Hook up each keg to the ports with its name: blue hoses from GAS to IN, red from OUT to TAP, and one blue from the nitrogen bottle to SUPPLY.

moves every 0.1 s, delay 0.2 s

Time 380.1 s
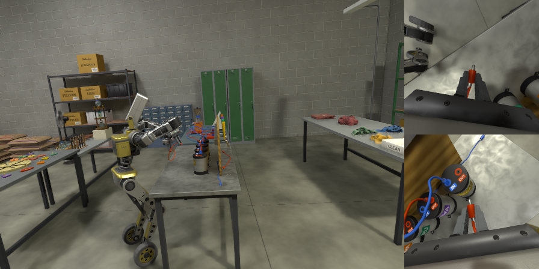C513 R442626743547588489451515414015e440572681 L409663814514599507570486569015e342597849

R532472521505489497500 L541483498489494486500
R539480520504488497500 L541483498489494486500
R544489519504488498500 L542484498489494487500e509505496
R546496517505489498500 L542486497488494487500e510504495
R547501515505489497500 L542487497488493486500e510507495
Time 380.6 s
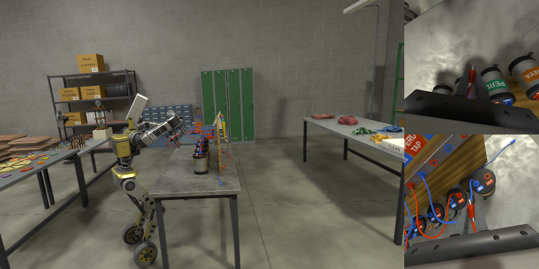C513 R455610753551586505469523408015e440572680 L430655813537593491558484580015e345600849

R547503515504489497500 L542489498489493486500e512512494
R547504515504490497500 L543492498489493486500
R547506514504491498500 L544497498489494486500
R545510513503494499500 L543500498489494486500
R541515512501497499500 L543501499489493486500
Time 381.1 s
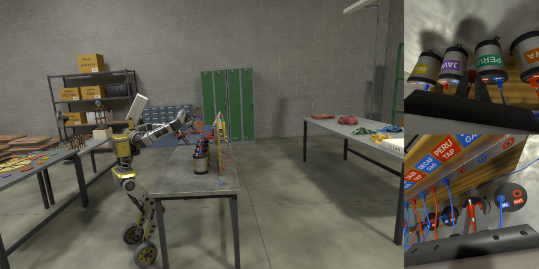C513 R484610763551583524491532406015e444580681 L456648812563574478543490590015e353607844

R533523509 L543499500490494487500
R524529505 L542496500491495489500
R514529502 L537493500494496492500
R507525501 L530491501497497495500
R504519500 L522492501498499498500
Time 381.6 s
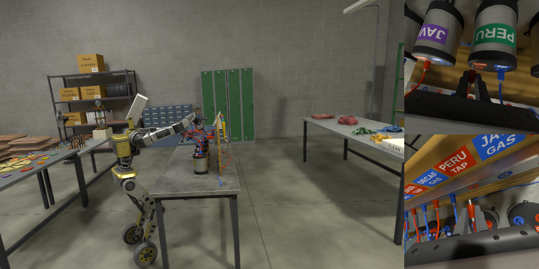C513 R501620768551582527496534406015e446585687 L478647812580555474532498595015e362616836

R502514500 L515494500
R501507500 L508497500
hold
hold
hold
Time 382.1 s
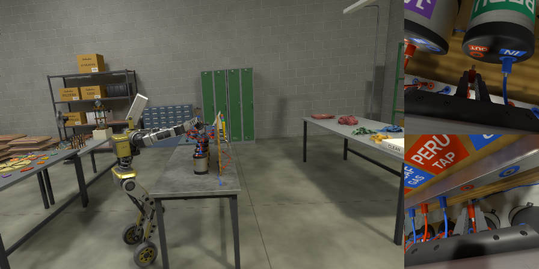C513 R504629769551582527496534406015e447589688 L489644813583550474530500595015e371617827

R504496498500499499500 L495504501501500500500
R508492497 L492507502
R509493497500499500500 L493509503
R508497498500499500500 L496509501
R507499499 L498508500
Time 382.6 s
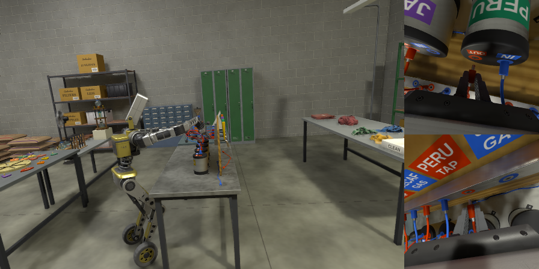C513 R506627768551581528497534406015e447589688 L486646814583550474530499595015e369618829

R506499500 L499507500
R506500500 L500506500
R506500500 L500506500
R506500499500500499500 L500506500501500501500
R507500499 L500510500501500502500
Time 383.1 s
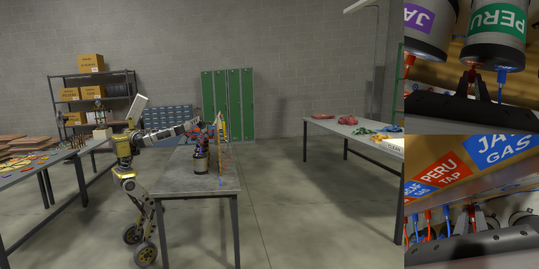C513 R510626767551581528498534406015e447590689 L486650814583550474530499595015e368620830

R510500498500501498500 L500513500
R513500497 L499516501500500503500
R512501498 L499516501
L499514501501500504500
hold
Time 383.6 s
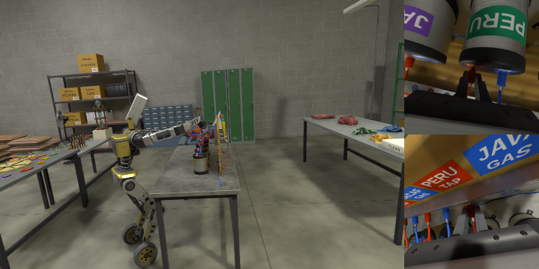C513 R511626767551581528498534406015e447590690 L486651814583549475530499595015e368621829

hold
R502502501500500500500 L502502501500500500500
hold
hold
hold
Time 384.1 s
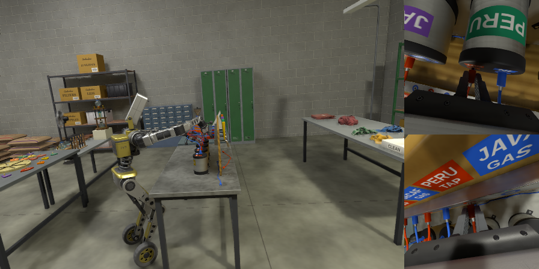C513 R511626767551582528498534406015e447590690 L486651814583549474530499595015e368621829

R501501500 L501501500500500500500
hold
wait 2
R500500500 L500500500
hold
hold
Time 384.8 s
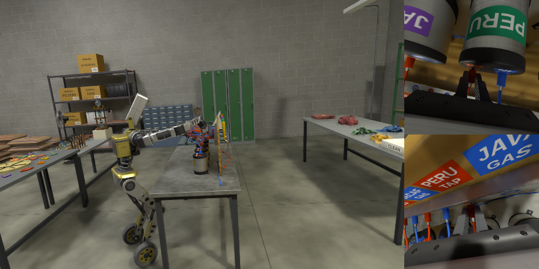C513 R511626767551581528498534406015e447590689 L486651814583549474530499595015e368621830

hold
R500500500500500500510 L500500500500500500510
R500500500500500500508 L500500500500500500508
hold
hold
hold
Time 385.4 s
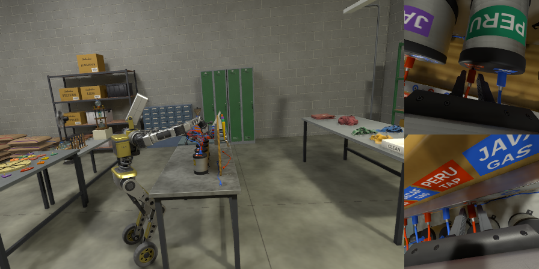C513 R511626767551581528498534406023e447590689 L486651814583549474530499595023e368621830

R499501500500500499500 L501501500500500502500
R497502500500501499500 L501501499500500503500
R492502501 L502493499
R485502502 L503484499500500499500
R485502502 L502482499
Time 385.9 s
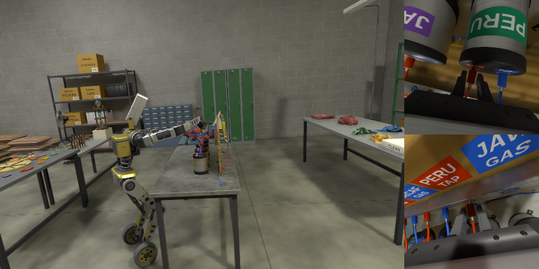C513 R510627767552581528497534406023e447590689 L486651813582552474530500595023e369620829

R489502501500499501500 L501488499
R494502500 L501494500
R498501500
hold
R500500501500500500483 L500500500500500500484
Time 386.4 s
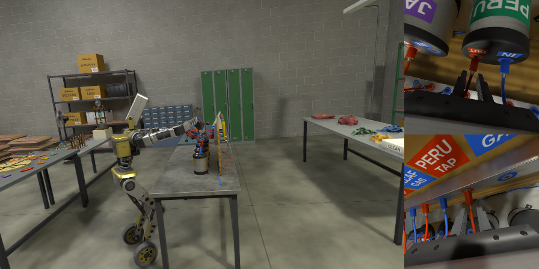C513 R504628767551581528498534406023e447590686 L487644813582551474530499595023e369617829

hold
hold
L500500500500500499497
hold
hold
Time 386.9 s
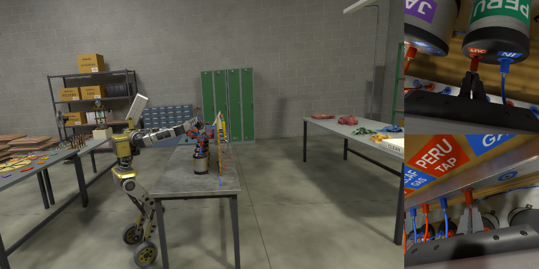C513 R504628768551581528498534406005e447590686 L487644813582550474530499595005e369617829

L500501500500500501508
R504500499 L500505500
R509501498500501499500 L499511500500500502500
R512501497500501497500 L499516500500500503500
R515501495500501496500 L499522500501500505500
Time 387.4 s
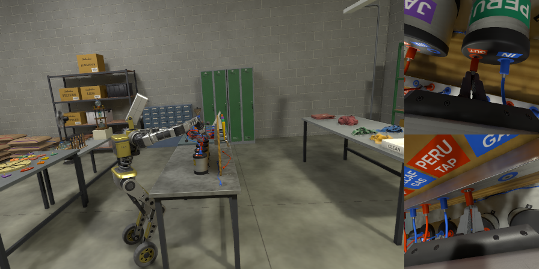C513 R505627768551582528498534406005e447590687 L487645813583550475530499595006e369617829

R518502494500502497500 L499527501502500507500
R521503494500502497500 L499532501502500508500
R524504494500503496500 L500535501
R526504493500503495500 L500539501502500509500
R527504492 L499542502
